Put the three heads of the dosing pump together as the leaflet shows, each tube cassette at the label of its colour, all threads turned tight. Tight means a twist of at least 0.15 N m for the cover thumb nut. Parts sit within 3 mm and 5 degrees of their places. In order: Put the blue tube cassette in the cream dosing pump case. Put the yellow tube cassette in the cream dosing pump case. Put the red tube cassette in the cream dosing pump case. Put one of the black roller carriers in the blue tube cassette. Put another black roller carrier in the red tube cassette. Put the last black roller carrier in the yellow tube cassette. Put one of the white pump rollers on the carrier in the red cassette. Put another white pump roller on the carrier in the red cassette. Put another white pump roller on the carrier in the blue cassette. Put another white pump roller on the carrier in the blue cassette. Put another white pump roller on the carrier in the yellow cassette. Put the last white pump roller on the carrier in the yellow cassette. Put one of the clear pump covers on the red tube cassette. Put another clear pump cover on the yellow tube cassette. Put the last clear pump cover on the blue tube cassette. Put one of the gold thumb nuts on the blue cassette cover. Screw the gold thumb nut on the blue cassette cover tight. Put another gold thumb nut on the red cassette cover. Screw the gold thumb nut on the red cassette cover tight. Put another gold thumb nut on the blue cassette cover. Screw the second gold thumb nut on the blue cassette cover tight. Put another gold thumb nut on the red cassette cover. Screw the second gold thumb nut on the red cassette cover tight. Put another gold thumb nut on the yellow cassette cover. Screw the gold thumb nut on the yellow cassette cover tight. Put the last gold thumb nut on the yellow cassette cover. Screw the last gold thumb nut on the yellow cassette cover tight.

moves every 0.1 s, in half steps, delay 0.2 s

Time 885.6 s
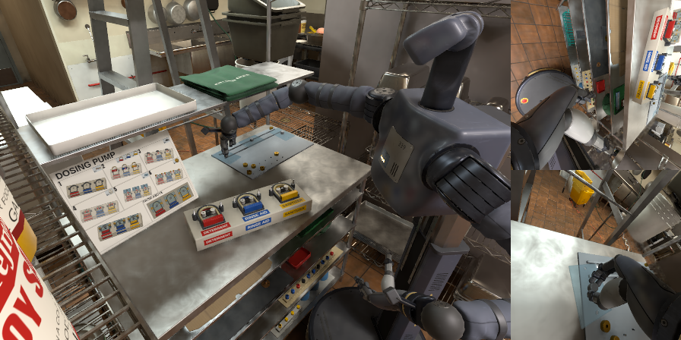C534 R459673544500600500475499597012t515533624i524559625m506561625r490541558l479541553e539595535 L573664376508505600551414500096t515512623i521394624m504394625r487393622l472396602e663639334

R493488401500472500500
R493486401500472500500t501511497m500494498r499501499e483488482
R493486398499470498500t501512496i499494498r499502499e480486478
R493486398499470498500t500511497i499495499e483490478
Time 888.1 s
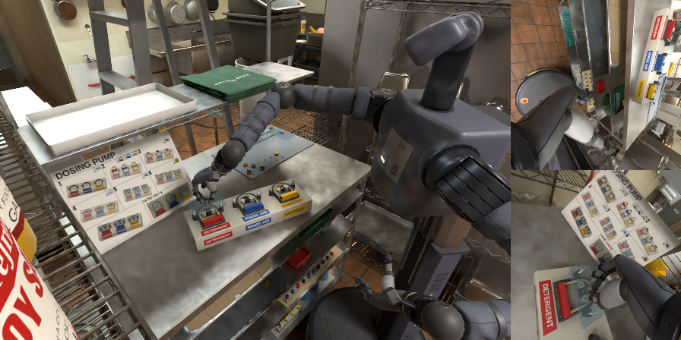C534 R452658444500600499405500530012t515533624i523559625m506561625r490543556l478542551e520588502 L573664376508505600551414500096t515512623i521394624m504394625r487393622l472396602e663639334

hold
R502504499
R503510498503500500500
R503512498
R502512499
R500510500
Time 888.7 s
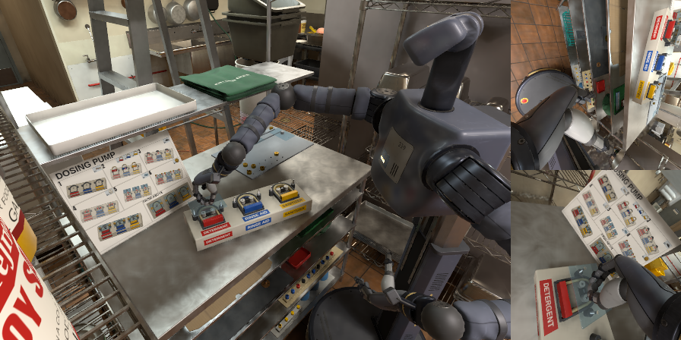C534 R452659444500600501405500530012t515533624i523559625m506561625r490543556l478542551e520589502 L573664376508505600551414500096t515512623i521394624m504394625r487393622l472396602e663639334

R498508501
R498504501
R500502500
hold
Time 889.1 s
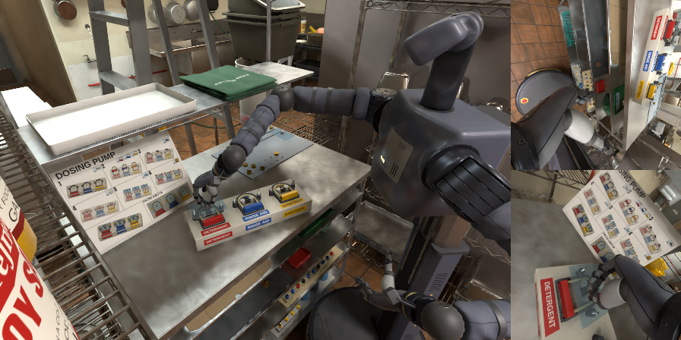C534 R452661444500600501405500530012t515533624i523559625m506561625r490543556l478542551e519590501 L573664376508505600551414500096t515512623i521394624m504394625r487393622l472396602e663639334

hold
R500504500
R500508500
R501512502
R501512502
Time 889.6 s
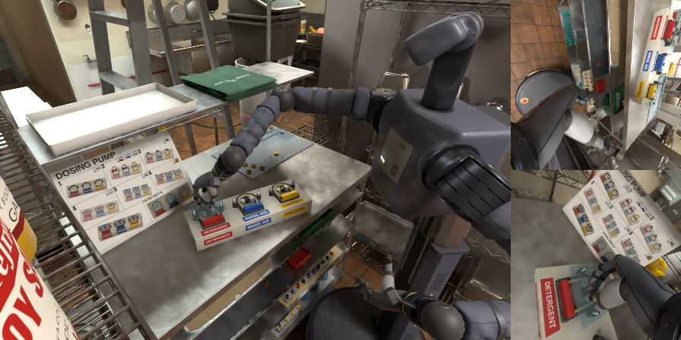C534 R452662444500600501405499530012t515533624i523559625m506561625r490543556l478542551e519591501 L573664376508505600551414500096t515512623i521394624m504394625r487393622l472396602e663639334

R500510500
R500506500
hold
hold
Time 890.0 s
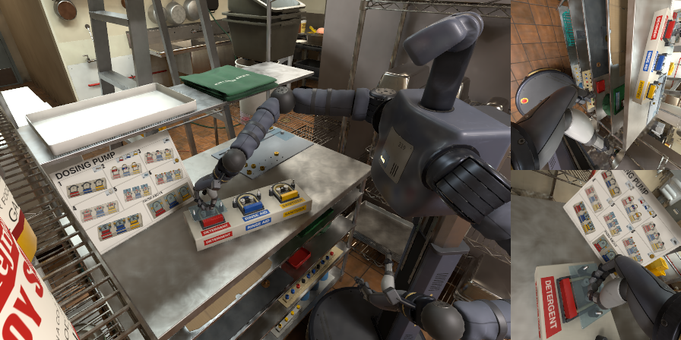C534 R452664444500600501405499530012t515533624i523559625m506561625r490543556l478542551e519592501 L573664376508505600551414500096t515512623i521394624m504394625r487393622l472396602e663639334

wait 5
Re500510500
Re505536509
Re508554514
R500502500e510562510
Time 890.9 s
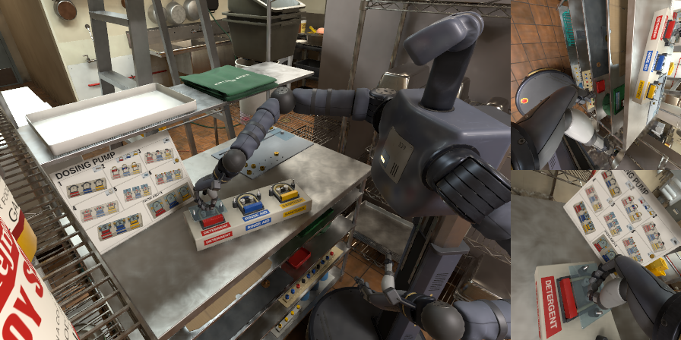C534 R452664444500600501405499530012t515533624i523559625m506561625r490543556l478542551e520595502 L573664376508505600551414500096t515512623i521394624m504394625r487393622l472396602e663638334

Re511562504
Re513560500
Re514558499
Re515560493
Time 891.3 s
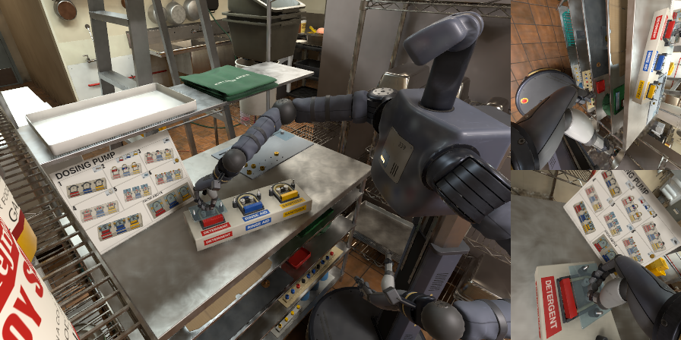C534 R452664444500600501405500530012t515533624i523559625m506561625r490543556l478542551e522608503 L573664376508505600551414500096t515512623i521394624m504394625r487393622l472396602e663639334

Re517562489
Re518558483
Re519556479
Re520554477
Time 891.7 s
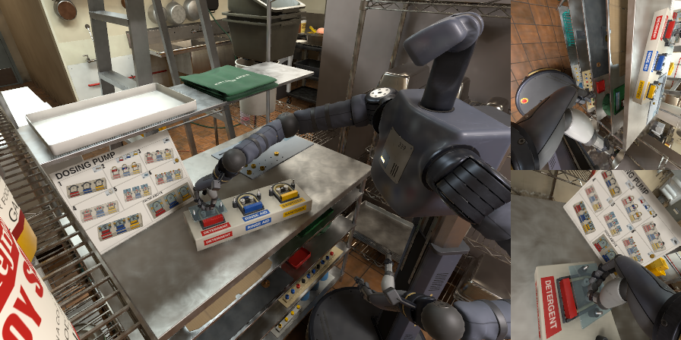C534 R452664444500600501405500530012t515533624i523559625m506561625r490543556l478542551e526621501 L573664376508505600551414500096t515512623i521394624m504394625r487393622l472396602e663639334

R500500497e520554471
Re517542476
R500500500
hold
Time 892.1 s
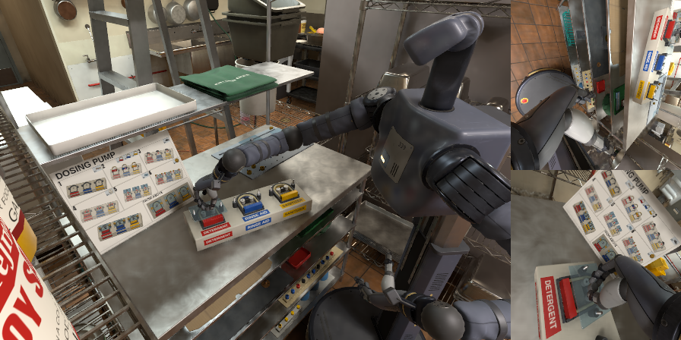C534 R452664444500600501405500530012t515533624i523559625m506561625r490543556l478542551e530632495 L573664376508505600551414500096t515512623i521394624m504394625r487393622l472396602e663639334

hold
Rt500512496
Rt500506498i500497499m500497498
Rt500499500i500501500m500501500
Rt500499500i500502500m500502500
Rt500497500i500503500m500503500
Rt500497500i500504500m500504500
Rt500494500i500507500m500506500r500498502l500499502
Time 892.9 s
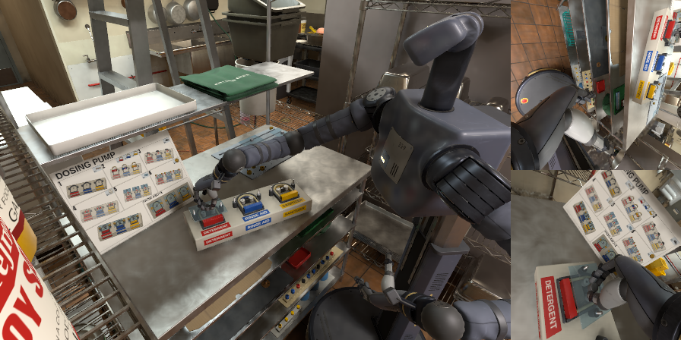C534 R452664444500600501405500530016t515531624i524561625m506563625r490543556l478542551e530632495 L573664376508505600551414500096t515512623i521394624m504394625r487393622l472396602e663639334

Ri500506500r500497504l500499503
Rr500498507l501498506
Ri500502500l500499504
Rr500500503l500500502
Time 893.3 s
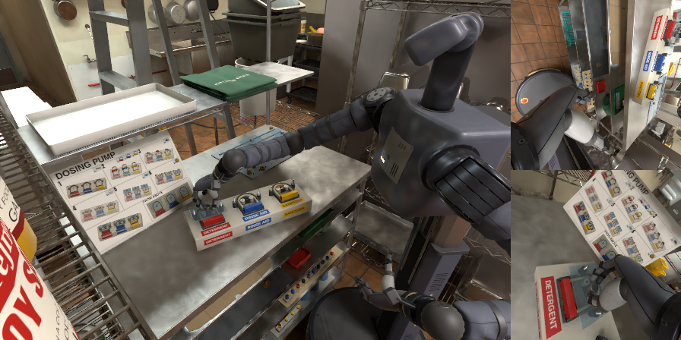C534 R452665444500600501405500530027t514525624i524568625m506568625r490541559l478541553e530632495 L573664376508505600551414500096t515512623i521394624m504394625r487393622l472396602e663639334

R500492500r500500502l500500502
R500480500r500500502
R500474500r500500502
R500476500r500500502l501500501
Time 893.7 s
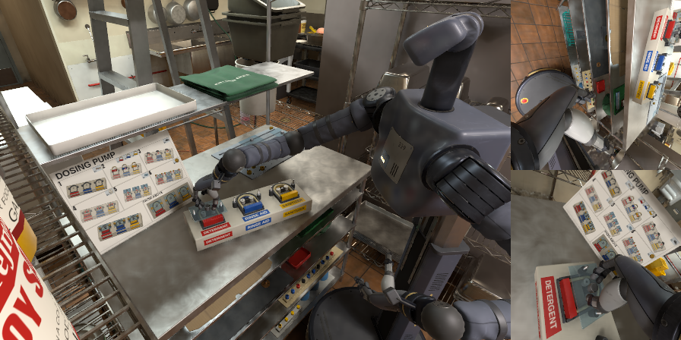C534 R452663444500600501405499530029t514525624i524569625m506569625r490540564l478540557e529631495 L573664376508505600551414500096t515512623i521394624m504394625r487393622l472396602e663639334

R501486517500502500500l501500501
R504500543500504500500
R506510572500506500500l500499501
R505514593500506500500
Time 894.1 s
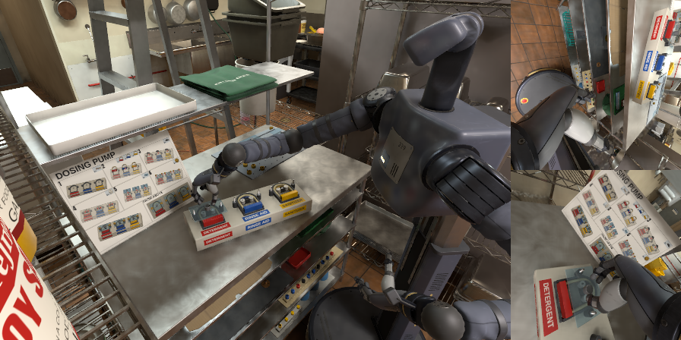C534 R452660448500600501405499531029t514525624i524569625m506569625r490540566l479540559e530631498 L573664376508505600551414500096t515512623i521394624m504394625r487393622l472396602e663639334

R505516603500506500500
R505516603500506500500
R507516602500508500500
R507516602500508500500e537494563
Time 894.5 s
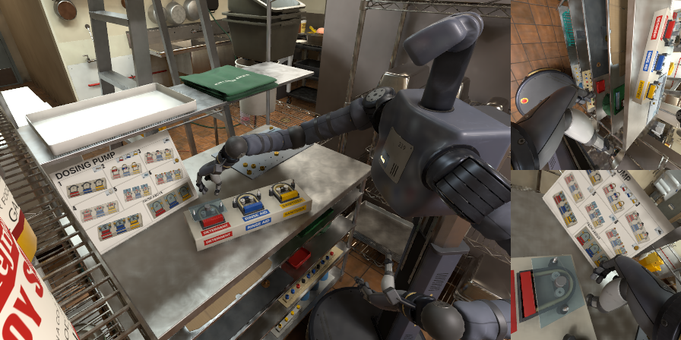C534 R454663470499600501407499536029t514525624i524569625m506569625r490540566l478539559e537633512 L573664376508505600551414500096t515512623i521394624m504394625r487393622l472396602e663639334

R508514603500508500500e537488563
R510514602499508498500
R511512604500508500500
R513508602500506500500
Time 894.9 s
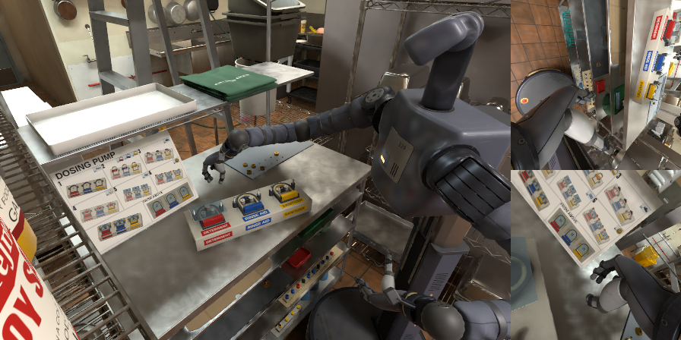C534 R455666489499600501409499541029t514525624i524569625m506569625r490540566l478539559e545631526 L573664376508505600551414500096t515512623i521394624m504394625r487393622l472396602e663639334

R517506602500506500500
R518506603500508500500
R521508601500508500500
R524508601500508500500
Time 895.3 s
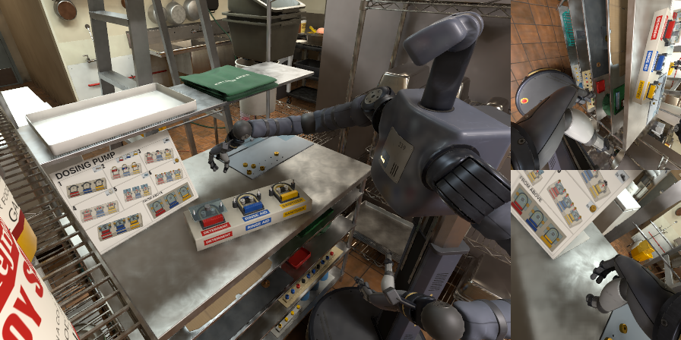C534 R458668512500600500411500545029t514525624i524569625m506569625r490540566l478539559e555628536 L573664376508505600551414500096t515512623i521394624m504394625r487393622l472396602e663639334

R527508601500508500500e544472542
R528506600500508500500
R528506600500508500500
R530508599500508500500
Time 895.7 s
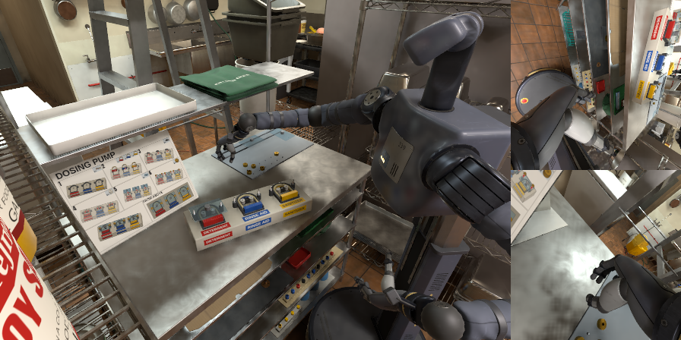C534 R464670537500600500414500551029t514525624i524569625m506569625r490540566l478539559e564623545 L573664376508505600551414500096t515512623i521394624m504394625r487393622l472396602e663638334

R532506598500508500500
R534506598500506500500
R536506597500506500500
R539506597500508500500
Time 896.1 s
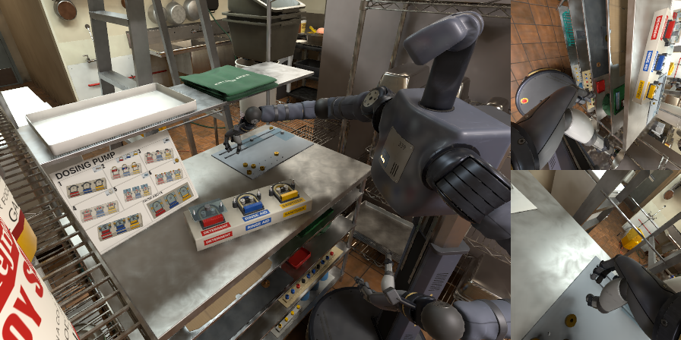C534 R470671556500600500417500555029t514525624i524569625m506569625r490540566l478539559e573618551 L573664376508505600551414500096t515512623i521394624m504394625r487393622l472396602e663639334

R540506596500508500500
R540506596500508500500
R540506596500508500500
R539506594500508500500
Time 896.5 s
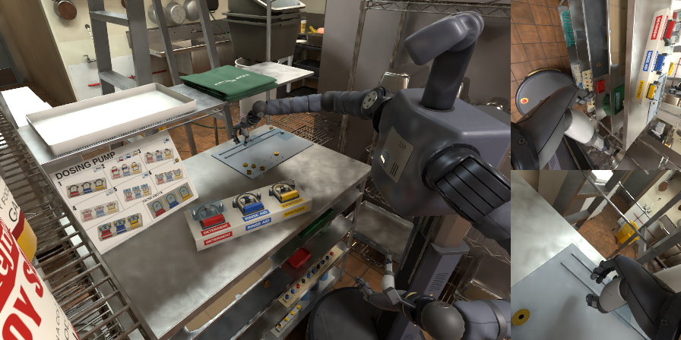C534 R480673580500600500420500561029t514525624i524569625m506569625r490540566l478539559e579612555 L573664376508505600551414500096t515512623i521394624m504394625r487393622l472396602e663639334

R535506582501506502500
R527504563503504500500
R517502540502504499500
R505500516500502500500
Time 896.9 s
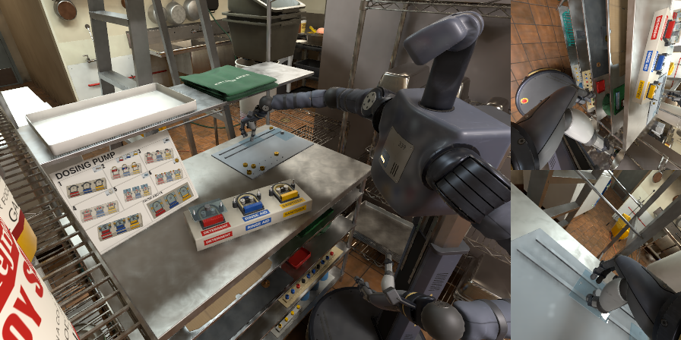C534 R487674596499600500423500564029t514525624i524569625m506569625r490540566l478539559e581610556 L573664376508505600551414500096t515512623i521394624m504394625r487393622l472396602e663639334

hold
hold
hold
hold
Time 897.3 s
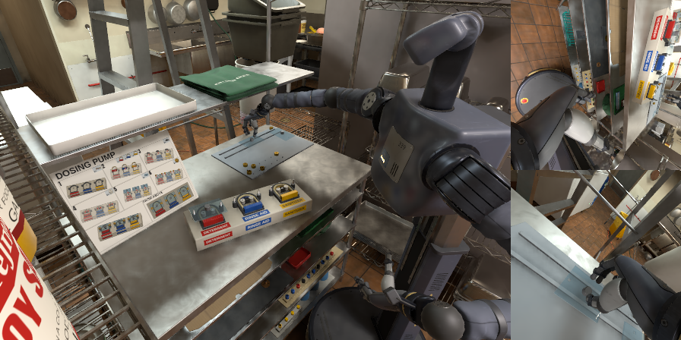C534 R488674600500600500424500565029t514525624i524569625m506569625r490540566l478539559e581610556 L573664376508505600551414500096t515512623i521394624m504394625r487393622l472396602e663639334

hold
R504510499
R507520499
R504524499
R502524499
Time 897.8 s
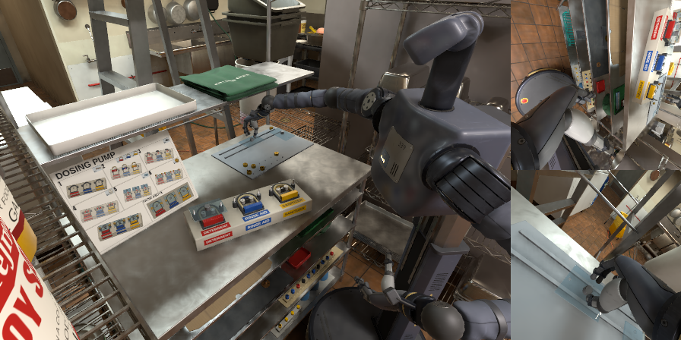C534 R489677600500600500424500565029t514525624i524569625m506569625r490540566l478539559e581611556 L573664376508505600551414500096t515512623i521394624m504394625r487393622l472396602e663639334

R500520500
R500512500e493502501
R500504500
hold
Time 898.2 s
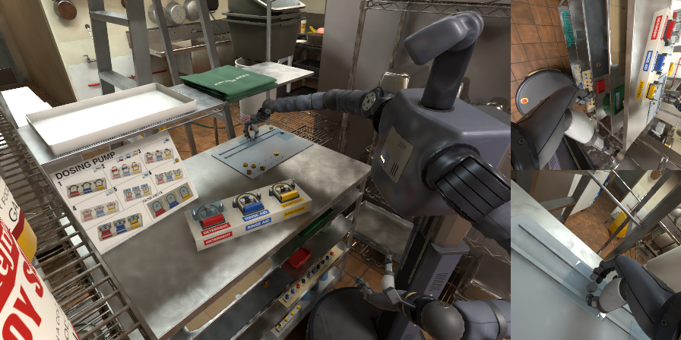C534 R489680600500600500424500565029t514525624i524569625m506569625r490540566l478539559e581612555 L573664376508505600551414500096t515512623i521394624m504394625r487393622l472396602e663639334

hold
R500500500
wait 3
Rt501505500i500496500m500495500
hold
Rt500505500i500496500m500495500
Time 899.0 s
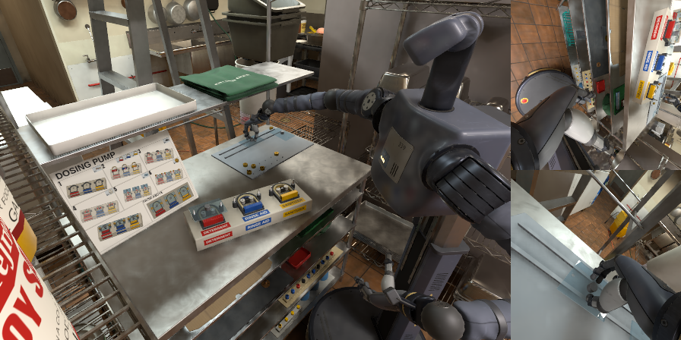C534 R489680600500600500424500565024t515527624i524567625m506566625r490540566l478539559e581612555 L573664376508505600551414500096t515512623i521394624m504394625r487393622l472396602e663639334

Rt500504500i500496500m500495500
Rt500504500i500496500m500495500
Rt500504500i500495500m500495500
Rt500499500i500495500m500500499
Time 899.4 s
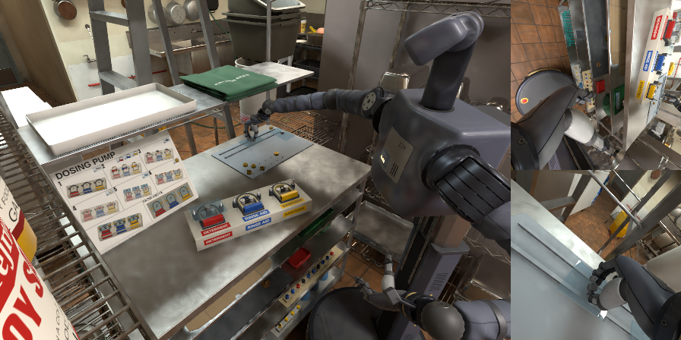C534 R489680600500600500424500565016t515531624i524563625m506561626r490540566l478539559e581612555 L573664376508505600551414500096t515512623i521394624m504394625r487393622l472396602e663639334

Rt500501500i500499500m500499500
Rt501507498i499499499m500496499r500500499
Rt501513496i499497498m500494498r500500497l501500497
R500492500t501511497i499497499m500495498
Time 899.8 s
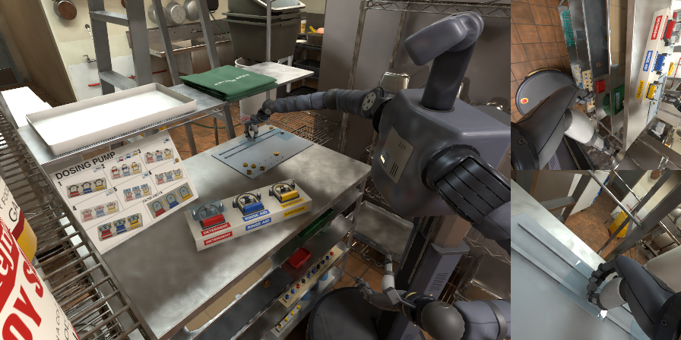C534 R489680600500600500424500565014t515531625i524561625m506560626r490540566l478539559e581612555 L573664376508505600551414500096t515512623i521394624m504394625r487393622l472396602e663639334

R500474500t501510497i499496499r500500497
R504468486m499494498r500500497l501501497
R512476460500502500500
R518484432500506500500t500509497r500500497
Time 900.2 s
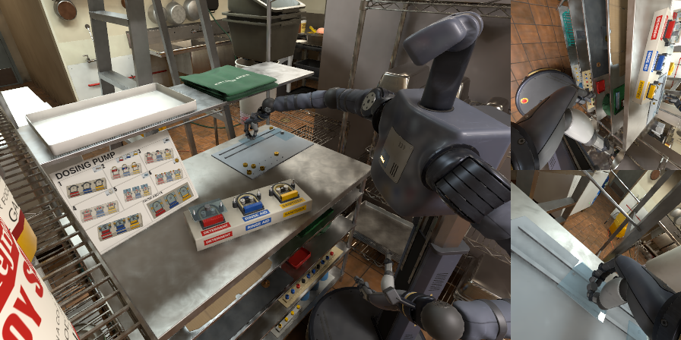C534 R490676598500600500424500565012t516533624i523561625m506560626r490540562l479539555e582609557 L573664377508505600551414500096t515512623i521394624m504394625r487393622l472396602e663639334

R521484411499508498500t500510497i500495498m500494497r500500497l500500498
R524484402499508498500t500511497i500494498l500500498
R524484399500508500500t500513496m500493496r500501497
R526484398499506498500t500514496i499494498m500493497l500501499
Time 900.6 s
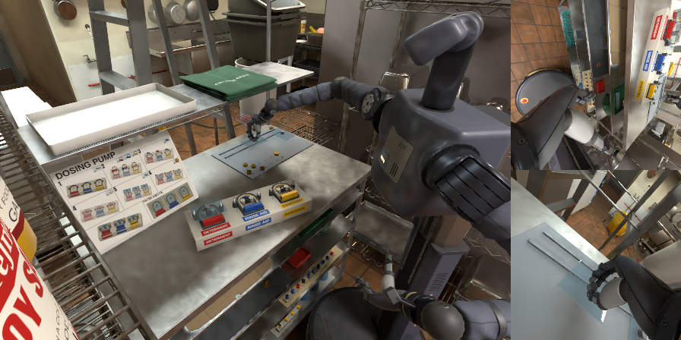C534 R494673581500600500427500569012t516533624i524560625m506559625r490540559l479540553e588598560 L573664376508505600551414500096t515512623i521394624m504394625r487393622l472396602e663639334

R527482399499506498500l500501499
R526482400499508498500r499501499
R524484399499508498500l500501499
R523484400498508501500
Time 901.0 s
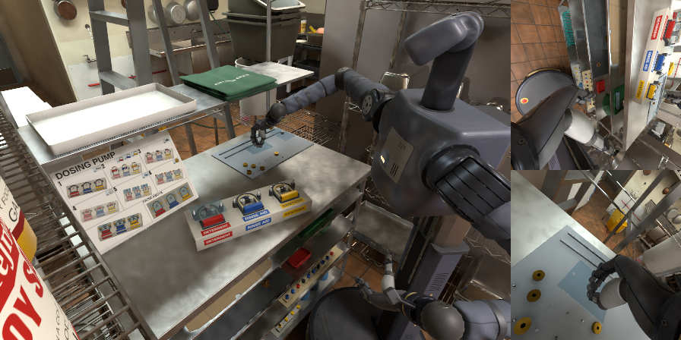C534 R500669556500600501432500573012t516533624i524560625m506560625r490541557l479541552e590591560 L573664376508505600551414500096t515512623i521394624m504394625r487393622l472396602e663639334

R523482400498508501500r500502499
R524480399499508498500
R524480399499508498500
R523478400499506498500
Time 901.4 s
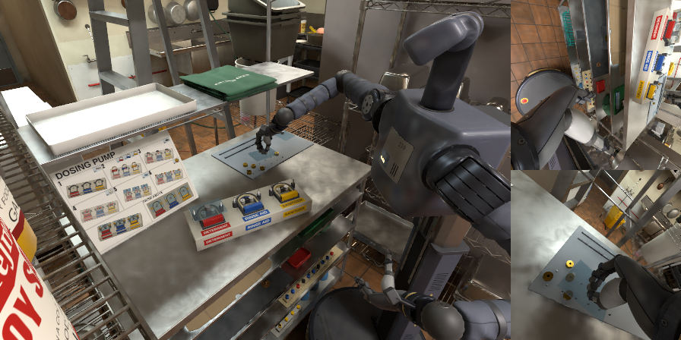C534 R505666537499600500436500577012t516533624i524560625m506560625r490543556l478542551e588598560 L573664376508505600551414500096t515512623i521394624m504394625r487393622l472396602e663639334

R523478400499506498500e460580476
R523478400502508499500
R523478400502508499500
R521482411499506498500e438562457
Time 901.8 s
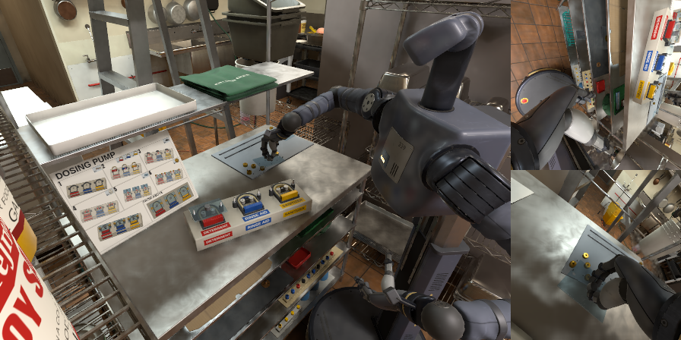C534 R510661515499600500440499580012t516533624i524560625m506560625r490543556l478542551e580615555 L573664376508505600551414500096t515512623i521394624m504394625r487393622l472396602e663639334

R515486432499504498500e437504476
R510490448e435454493
R511492456499502498500e435432495
R511492456499504498500t499513496e434434488
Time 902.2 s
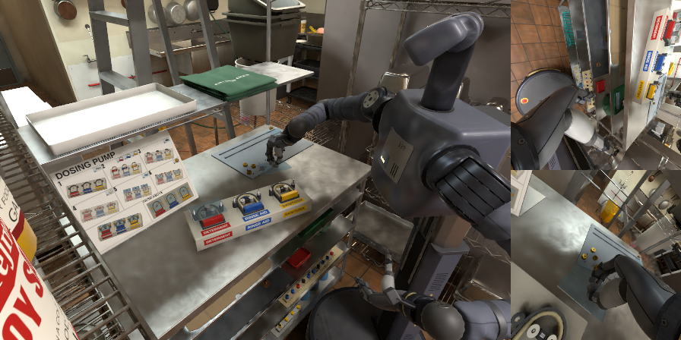C534 R514657498499600500443499582012t516533624i524560625m506560625r490543556l478542551e567618549 L573664376508505600551414500096t515512623i521394624m504394625r487393622l472396602e663639334

R513492446499506498500e424432476
R515496439e419434462
R514498438500504500500e420442454
R515500442502506499500e425458444
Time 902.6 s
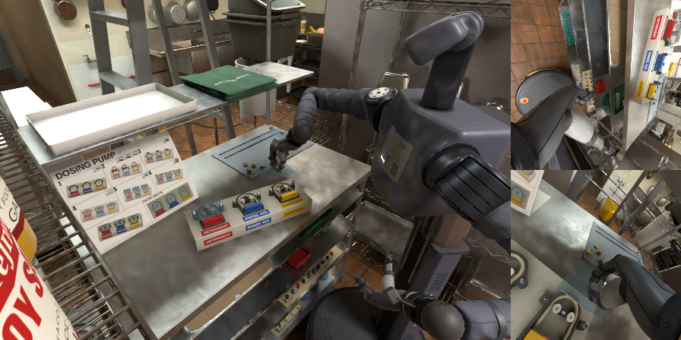C534 R518656486499600500446500584012t515533624i524560625m506560625r490543556l478542551e551604544 L573665376508505600551414500096t515512623i521394624m504394625r487393622l472396602e663639334

R515500448e437470443
R509504467499502498500e463478463
R503508488e486486486
R500506500e498492497
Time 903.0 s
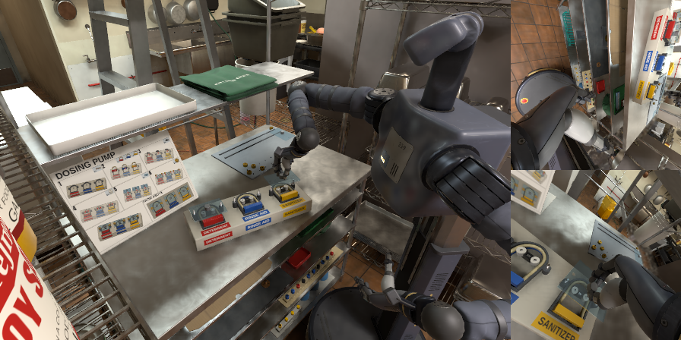C534 R520657477499600500449499586012t515533624i524560625m506560625r490543556l478542551e538596533 L573664376508505600551414500096t515512623i521394624m504394625r487393622l472396602e663639334

hold
hold
hold
hold
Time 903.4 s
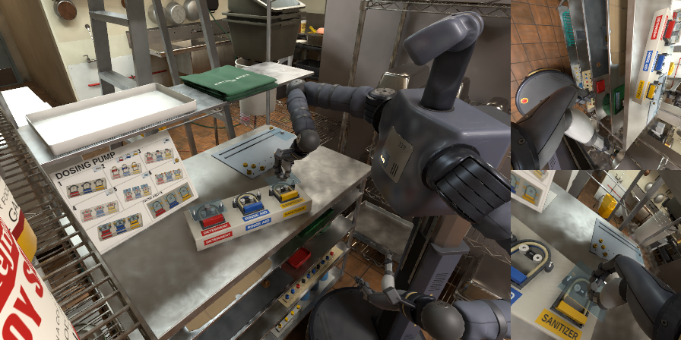C534 R520658477500600500448500586012t515533624i524560625m506560625r490543556l478542551e537595533 L573664376508505600551414500096t515512623i521394624m504394625r487393622l472396602e663639334

hold
Rm499492496
hold
hold
R502506499503496500500
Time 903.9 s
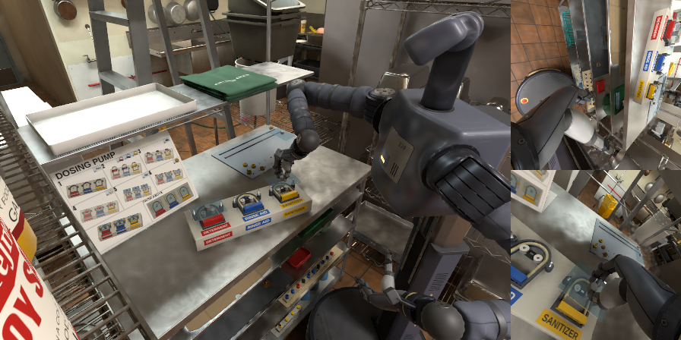C534 R520658477500600500448500586011t515533624i524560625m506559625r490543556l478542551e537595533 L573664376508505600551414500096t515512623i521394624m504394625r487393622l472396602e663639334

R503512498504492499500e491492489
R503512498e491488489
R500510500e495490494
R500510500e496494495
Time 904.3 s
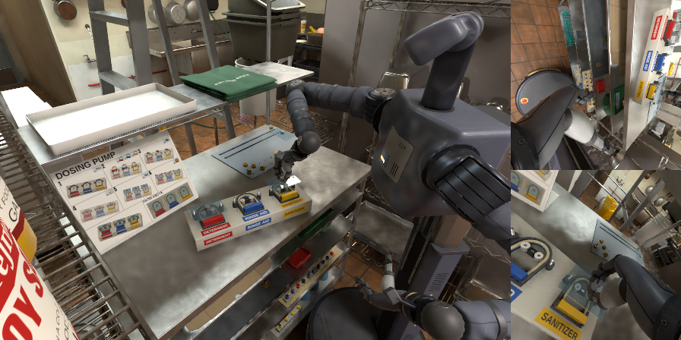C534 R520660477500600502445498584011t515533624i524560625m506559625r490543556l478542551e536594532 L573664376508505600551414500096t515512623i521394624m504394625r487393622l472396602e663638334

R500508500e495490494
R500504500
hold
hold
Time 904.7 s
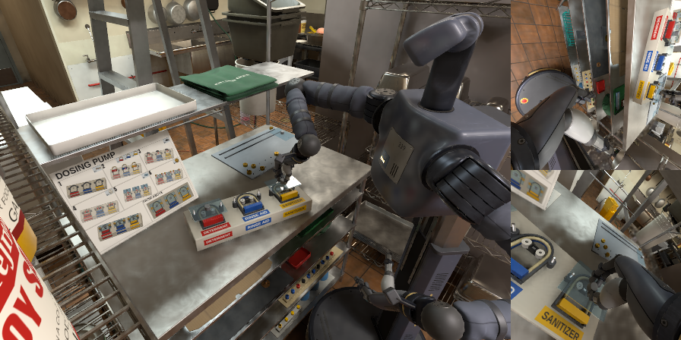C534 R520661477500600502445499584011t515533624i524560625m506559625r490543556l478542551e535592531 L573664376508505600551414500096t515512623i521394624m504394625r487393622l472396602e663639334

hold
R500504500
R500510500
R500512500
R500512500
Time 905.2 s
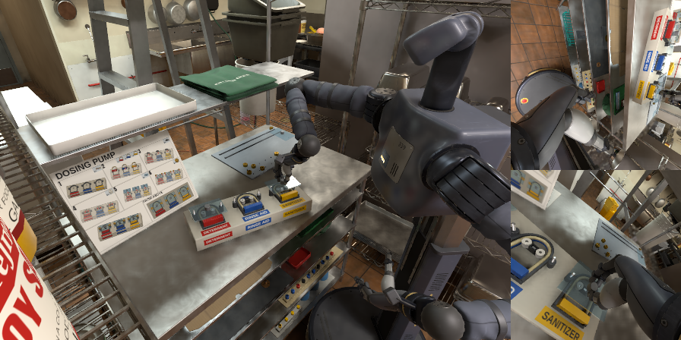C534 R520662477500600502445499584011t515533624i524560625m506559625r490543556l478542551e535593531 L573664376508505600551414500096t515512623i521394624m504394625r487393622l472396602e663639334

R500508500
R500506500
hold
hold
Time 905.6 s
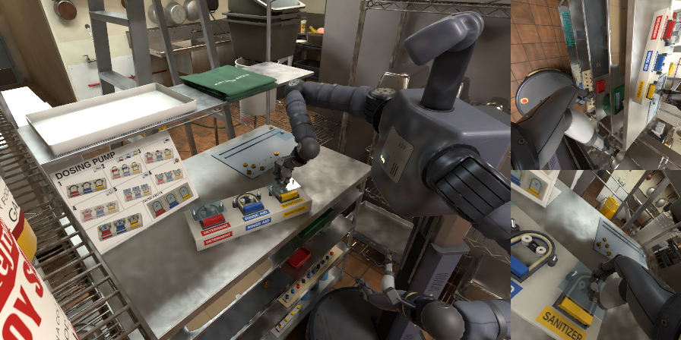C534 R520665477500600502445499584011t515533624i524560625m506559625r490543556l478542551e535594530 L573664376508505600551414500096t515512623i521394624m504394625r487393622l472396602e663639334

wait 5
Rt500506498i499497499m500496498
Rt500501500i500499500m500499500
Rt500499500i500502500m500501500
Rt500498500i500503500m500503500
Rt500497500i500504500m500504500
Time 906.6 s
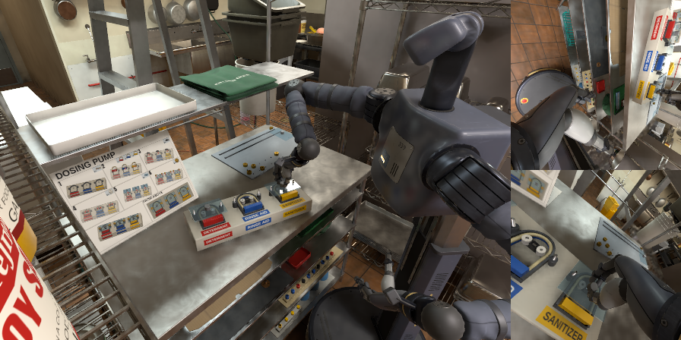C534 R520665477500600502445499584014t515532624i524561625m506560625r490543556l478542551e535594530 L573664376508505600551414500096t515512623i521394624m504394625r487393622l472396602e663639334

Rt500494500i500506500m500508500r500499502l500499501
Rr500500504l501497503
Rr500499504l501498505
Rm501501500r500497504
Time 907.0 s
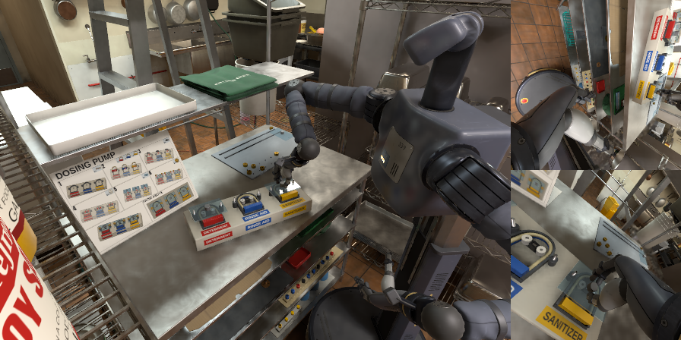C534 R520665477500600502445499584027t515526624i524568625m506568625r490543559l479539553e535594530 L573664376508505600551414500096t515512623i521394624m504394625r487393622l472396602e663639334

Rr500497504l500500502
R500494500i500501500r500499504l500501503
R500482500r500501503
R500472500r500500502l500500502
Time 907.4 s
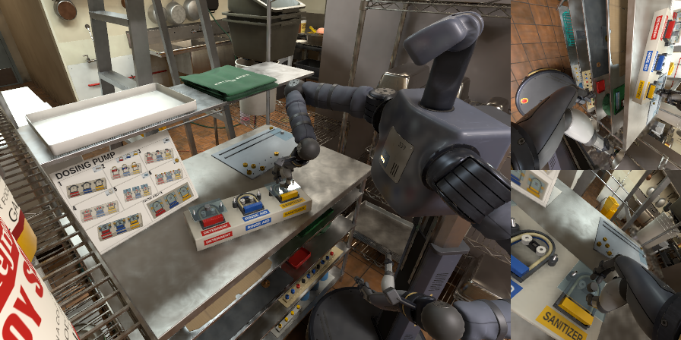C534 R520664477500600502445499584028t514525624i524569625m507569625r490540564l478539557e535594531 L573664376508505600551414500096t515512623i521394624m504394625r487393622l472396602e663639334

R501472502r500500502l500500501e499474498
R502482516502502499500l500500501e506464508
R504492543502504499500r500500501l501500501e529474530
R506502572500508500500e560490562
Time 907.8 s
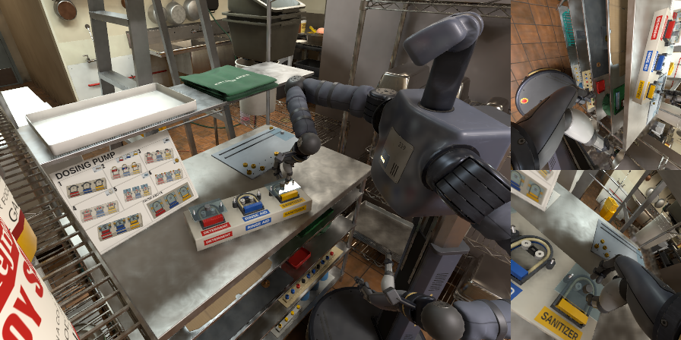C534 R520659478500600502446498584028t515525624i524569625m507569625r490540566l478540559e536589532 L573664376508505600551414500096t515512623i521394624m504394625r487393622l472396602e663639334

R508508596500510503500e586498580
R509510608500512503500
R510512609501512502500
R509514608501512502500
